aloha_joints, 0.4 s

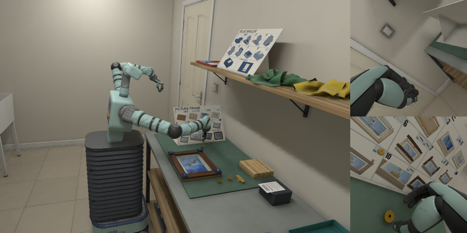R joints 69 55 -52 73 118 -72 -16, 616 -216 912, -1 0 -100, 51 86 -1, 36, tips 13 15 105, 20 64 105, 6 64 105. L joints 36 140 -18 120 139 -53 35, 411 362 1155, 1 0 -100, -100 3 -1, 0, tips 12 -36 104, 20 -41 105, 6 -43 105. Torso joints 220. Base. Camera -103 -1666 1635, 30 90 -33, 95 -30 5
[0.635, 2.447, -0.318, 2.103, 2.425, -0.925, 0.618, 0.00, 0.012, -0.036, 0.104, 0.020, -0.041, 0.105, 0.006, -0.043, 0.105, 1.212, 0.963, -0.904, 1.266, 2.061, -1.260, -0.276, 0.45, 0.013, 0.015, 0.105, 0.020, 0.064, 0.105, 0.006, 0.064, 0.105, 0.220, 0.000, 0.000, 0.000]

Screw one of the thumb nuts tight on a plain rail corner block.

[0.633, 2.447, -0.317, 2.102, 2.424, -0.925, 0.618, 0.00, 0.012, -0.039, 0.103, 0.019, -0.040, 0.105, 0.006, -0.041, 0.104, 1.172, 0.923, -0.904, 1.237, 2.019, -1.214, -0.329, 0.45, 0.013, 0.015, 0.105, 0.020, 0.063, 0.105, 0.006, 0.063, 0.105, 0.220, 0.000, 0.000, 0.000]
